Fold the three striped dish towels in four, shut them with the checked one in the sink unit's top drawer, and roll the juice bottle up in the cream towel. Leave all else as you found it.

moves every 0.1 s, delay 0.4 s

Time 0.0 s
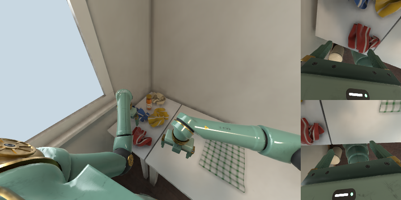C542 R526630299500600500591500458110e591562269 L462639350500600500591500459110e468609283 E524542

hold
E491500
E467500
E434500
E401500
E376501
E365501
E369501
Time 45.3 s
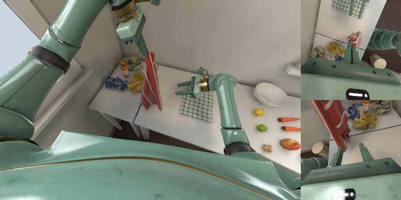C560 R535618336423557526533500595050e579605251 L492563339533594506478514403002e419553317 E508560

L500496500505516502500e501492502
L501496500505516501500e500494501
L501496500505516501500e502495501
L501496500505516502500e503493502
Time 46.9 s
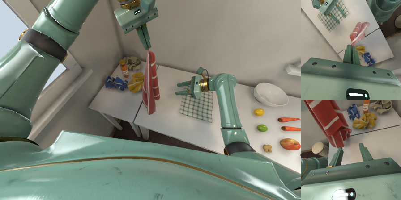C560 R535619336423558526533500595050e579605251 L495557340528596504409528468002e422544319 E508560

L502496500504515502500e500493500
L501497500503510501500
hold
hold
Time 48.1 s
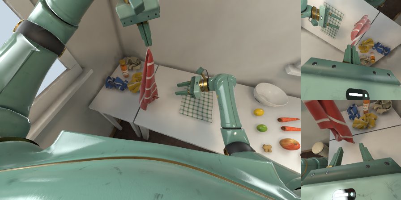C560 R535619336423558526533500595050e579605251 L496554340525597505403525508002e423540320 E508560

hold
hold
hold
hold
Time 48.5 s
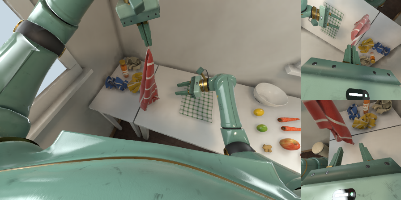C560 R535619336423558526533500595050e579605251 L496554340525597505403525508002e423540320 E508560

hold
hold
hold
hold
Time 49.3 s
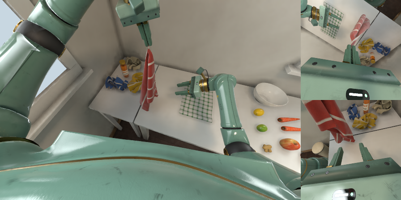C560 R535619336423558526533500595050e579605251 L496554340525597505403525508002e423540320 E508560

R487497500500486504500
R485496501500482504500
R485496501500482504500
R486496501500483504500
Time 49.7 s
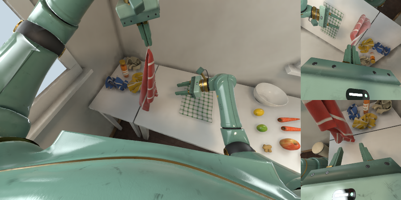C560 R535619336423558526533500595050e579605251 L496554340525597505403525508002e423540320 E508560

R486496500500483504496
R487496500500483504500
R487496501500483504500
R487496501500483503500
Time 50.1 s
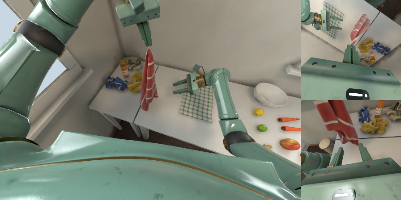C560 R530618336416554510513501599047e579601261 L496554340525597505403525508002e423540320 E508560

R487496500500483503497
R487496500499483504500
R488496501499484504500
R493497500500490502500
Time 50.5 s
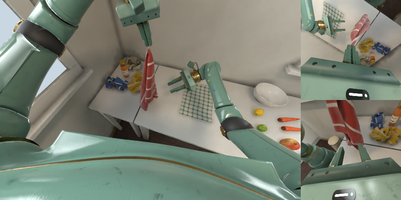C560 R523616337413547485483501599043e576594273 L496554340525597505403525508002e423540320 E508560

hold
hold
hold
hold
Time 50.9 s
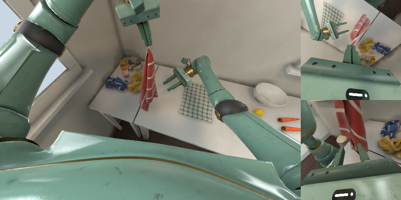C560 R518615337417542463459500591040e568582286 L496554340525597505403525508002e423540320 E508560

hold
hold
hold
hold
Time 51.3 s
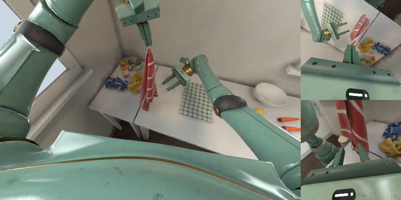C560 R517615337418542460456500590040e567581288 L496554340525597505403525508002e423540320 E508560

hold
hold
hold
hold
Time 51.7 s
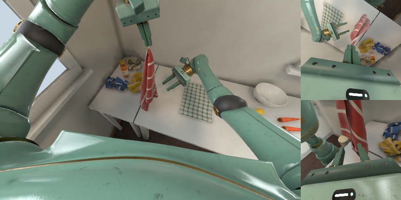C560 R517615337418542460456500590040e567581288 L496554340525597505403525508002e423540320 E508560

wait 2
R491499494500500500495
R482499487500500500490
R479499483
R480498484
R485500489
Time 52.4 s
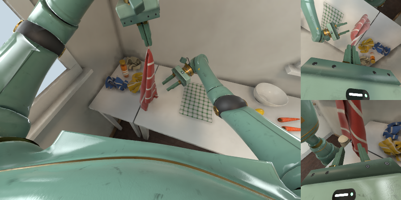C560 R517615337418542460456500590040e567581287 L496554340525597505403525508002e423540320 E508560

R490503493
R492504496
R493504496
R493503496
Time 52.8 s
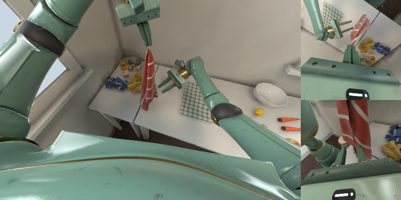C560 R509614331418542461456500590030e566588282 L496554340526597505404525508002e423540320 E508560

R493503496
R492503496
R493503496e493505496
R495502497
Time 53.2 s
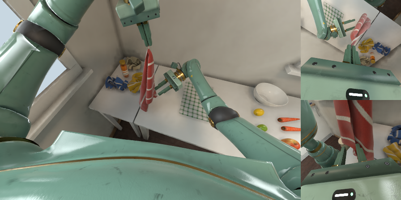C560 R505616329418542460456500590030e564590280 L496554340525597505403525508002e423540320 E508560

hold
hold
hold
hold
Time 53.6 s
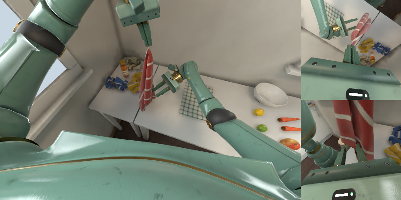C560 R502617328418542460456500590030e562592279 L496554340525597505403525508002e423540320 E508560

hold
hold
hold
hold
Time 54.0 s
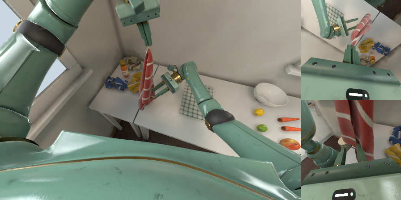C560 R502617327418542460456500590030e562592278 L496554340525597505403525508002e423539320 E508560

hold
hold
hold
hold
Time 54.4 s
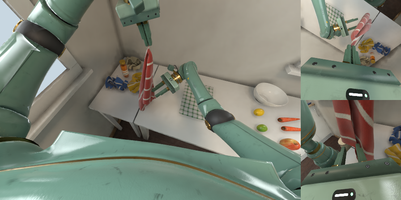C560 R502617328418542460456500590030e562592278 L496554340525597505403525508002e423539320 E508560

hold
R504498501500500500497
R507496503
R508495503
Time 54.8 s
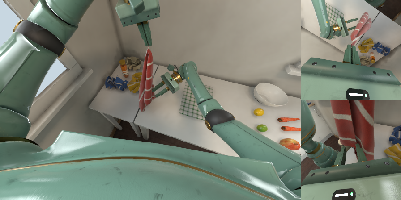C560 R502617328418542460456500590030e562592278 L496554340525597505403525508002e423539320 E508560

R508496503500500500495
R508496503
R507496503
R504497502
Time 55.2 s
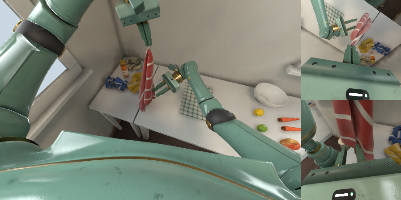C560 R503617328418542460456500590027e563591279 L496554340526597505404525508002e423539320 E508560

hold
hold
hold
hold
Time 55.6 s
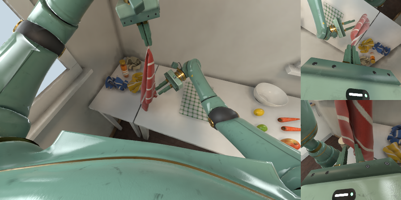C560 R507615330418542460456500590022e565590280 L496554340525597505403525508002e423539320 E508560

hold
hold
hold
hold
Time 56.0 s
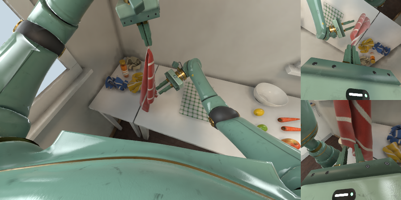C560 R507615330418542460456500590022e565589280 L496554340525597505403525508002e423539320 E508560

hold
hold
hold
hold
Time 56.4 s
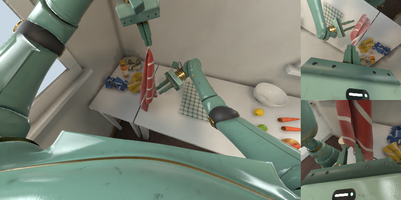C560 R507615330418542460456500590022e565589280 L496554340525597505403525508002e423539320 E508560

hold
hold
hold
hold
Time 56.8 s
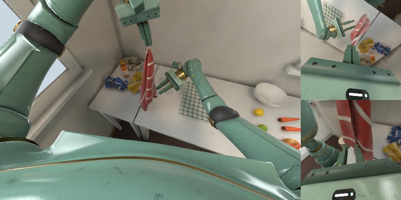C560 R507615330418542460456500590022e565589280 L496554340525597505403525508002e423539320 E508560

hold
hold
hold
hold
hold
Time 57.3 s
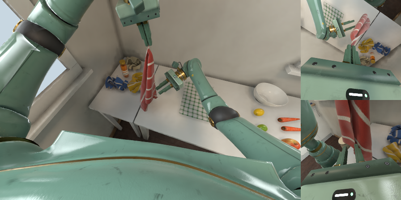C560 R507615330418542460456500590022e565589280 L496554340525597505403525508002e423539320 E508560

hold
hold
hold
hold
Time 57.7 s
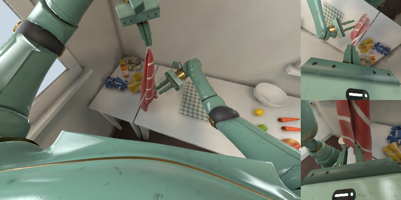C560 R507615330418542460456500590022e565589280 L496554340525597505403525508002e423539320 E508560

hold
hold
hold
hold
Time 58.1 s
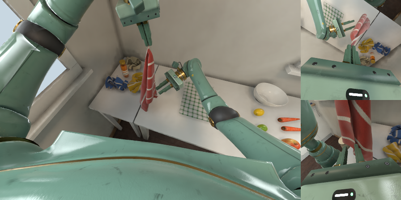C560 R507615330418542460456500590022e565589280 L496554340525597505403525508002e423539320 E508560

hold
R501499500 L500500499501505500500
R502498501500501501500 L501499499502509500500
R503498501 L502499500503511501500
R503498501499501501500 L502499500503512501500
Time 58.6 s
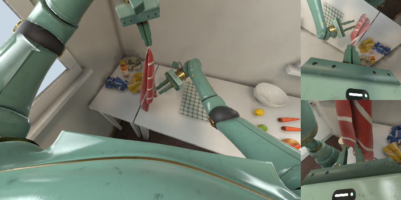C560 R507615330418542460456500590022e565589280 L496554340525597505403525508002e423539320 E508560

R503498501499501501500 L501499500503511501500e499497500
R502498501500502501500 L501499500503511500500
R502498500500502502500 L501499499503511500500
R502498500 L502499499503511501500
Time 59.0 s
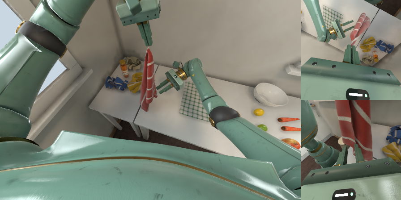C560 R507614330418541461457500590022e565589280 L496554340526596505405525516002e424540320 E508560

R503498501499501501500 L502499499503512501500e501498500
R503498501499501501503 L501499500503512500500
R502498501500501501500 L501499500503511500500e499499500
R502498501500501501500 L501499499503511500500
